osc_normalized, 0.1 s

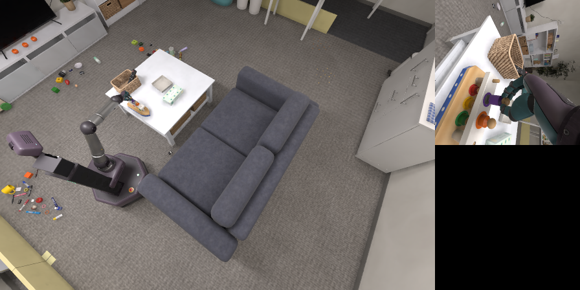R 708 29 620, 46 -38 -80, 62 78 -1, 13, tips 15 32 124, 23 59 126, 6 61 125, -10 43 56, -22 42 51. Base. Camera -170 -1025 2080, 39 7 -92, 25 -97 3

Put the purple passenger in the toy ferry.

[0.000, -0.003, -0.003, 0.002, 0.010, 0.000, 1.00, 0.000, 0.000, 0.000, 0.000, 0.000, 0.000, 0.000, 0.000, 0.000, 0.000, 0.000, 0.000, 0.000, 0.000, 0.000, 0.000, 0.000, 0.000]
